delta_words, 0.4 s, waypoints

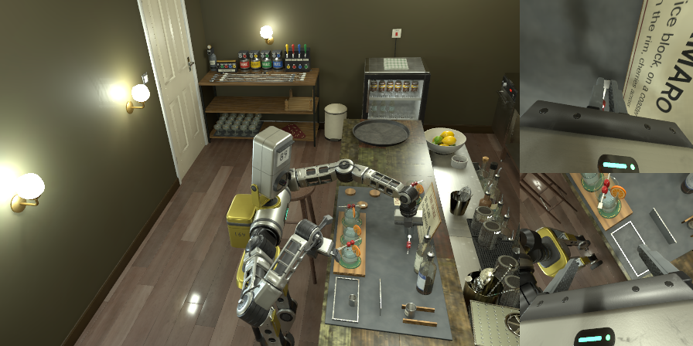R 136 1028 1062, 27 87 42, 84 0 -54, 110. L 542 1211 1325, 13 99 -5, 92 -14 -35, 11. Base. Camera 1249, -4 54 84, 100 8 0

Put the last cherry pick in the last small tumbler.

R right 0 L left 114 up 93 away 23 cw 22 close 4 B500500500
